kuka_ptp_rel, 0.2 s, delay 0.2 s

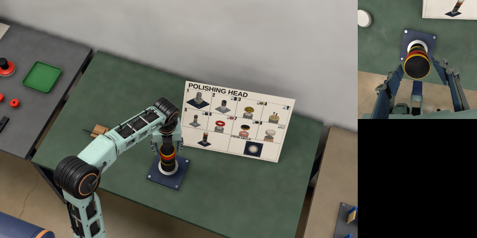R joints -28 21 -55 100 18 69 132, 464 -120 209, -1 0 -100, 29 -96 0, 70. Torso joints 305. Base. Camera -153 -289 1614, 47 10 -88, 20 -98 0

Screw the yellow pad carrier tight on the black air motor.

PTP_REL {A1 0.03, A2 0.04, A3 0.03, A4 0.05, A5 0.03, A6 -0.07, A7 -0.02}
GRIP(49.2)
